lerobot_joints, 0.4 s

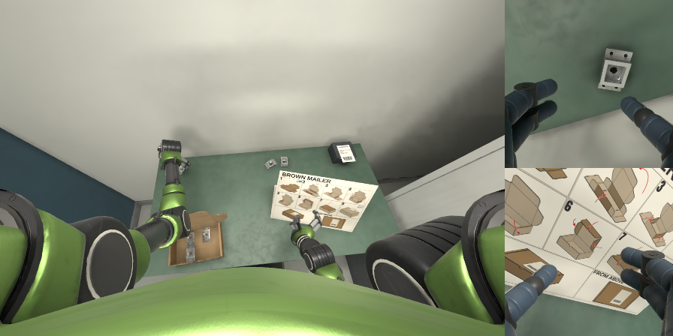R joints -17 -53 124 5 -34 71, 283 -237 179, 76 -38 -53, 2 -80 60, 62, tips 0 -40 145, 12 39 146, -12 39 147. L joints 16 15 72 -28 -60 -119, 587 393 109, 10 -9 -99, 41 91 -5, 62, tips 0 40 145, 12 -39 147, -12 -39 147. Torso joints 819. Base. Head 0 62. Camera 96 0 986, 47 0 -88, 0 -100 0
{"right_j1.pos": -17.2, "right_j2.pos": -52.9, "right_j3.pos": 124.4, "right_j4.pos": 5.1, "right_j5.pos": -34.1, "right_j6.pos": 71.5, "right_grip.pos": 49, "right_thumb_x.pos": 0.0, "right_thumb_y.pos": -39.9, "right_thumb_z.pos": 145.3, "right_index_x.pos": 11.5, "right_index_y.pos": 38.7, "right_index_z.pos": 146.4, "right_middle_x.pos": -11.5, "right_middle_y.pos": 38.7, "right_middle_z.pos": 146.6, "left_j1.pos": 15.7, "left_j2.pos": 14.9, "left_j3.pos": 72.3, "left_j4.pos": -27.9, "left_j5.pos": -60.0, "left_j6.pos": -118.6, "left_grip.pos": 49, "left_thumb_x.pos": 0.0, "left_thumb_y.pos": 40.0, "left_thumb_z.pos": 145.3, "left_index_x.pos": 11.5, "left_index_y.pos": -38.5, "left_index_z.pos": 147.0, "left_middle_x.pos": -11.5, "left_middle_y.pos": -38.7, "left_middle_z.pos": 146.6, "t1.pos": 818.7, "forward.pos": 0.0, "left.pos": 0.0, "turn_left.pos": 0.0, "pan.pos": 0.0, "tilt.pos": 62.0}

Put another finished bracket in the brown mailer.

{"right_j1.pos": -17.1, "right_j2.pos": -52.9, "right_j3.pos": 124.4, "right_j4.pos": 5.2, "right_j5.pos": -34.0, "right_j6.pos": 71.3, "right_grip.pos": 49, "right_thumb_x.pos": 0.0, "right_thumb_y.pos": -40.3, "right_thumb_z.pos": 145.3, "right_index_x.pos": 11.5, "right_index_y.pos": 38.6, "right_index_z.pos": 146.3, "right_middle_x.pos": -11.5, "right_middle_y.pos": 38.8, "right_middle_z.pos": 146.6, "left_j1.pos": 18.4, "left_j2.pos": 17.8, "left_j3.pos": 64.8, "left_j4.pos": -29.0, "left_j5.pos": -50.7, "left_j6.pos": -117.4, "left_grip.pos": 49, "left_thumb_x.pos": 0.0, "left_thumb_y.pos": 40.3, "left_thumb_z.pos": 145.3, "left_index_x.pos": 11.5, "left_index_y.pos": -38.8, "left_index_z.pos": 147.0, "left_middle_x.pos": -11.5, "left_middle_y.pos": -39.0, "left_middle_z.pos": 146.7, "t1.pos": 818.8, "forward.pos": 0.0, "left.pos": 0.0, "turn_left.pos": 0.0, "pan.pos": 0.0, "tilt.pos": 62.0}
